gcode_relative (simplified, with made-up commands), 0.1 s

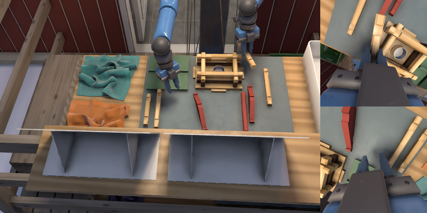R 542 -200 111, 23 19 -95, 58 -81 -3, 32. L 364 130 157, 24 8 -97, 31 -95 0, 19. Base. Camera 1501 -99 1366, -56 -10 -82, -7 99 -7

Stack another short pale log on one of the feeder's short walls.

T1 G91 G1 X11.3 Y-20.8 Z-5.8 A-0.2 B0.3 C-6.2 S32.0
T2 G91 G1 X5.7 Y-11.9 Z-5.5 A0.1 B0.0 C-4.8 S0.3
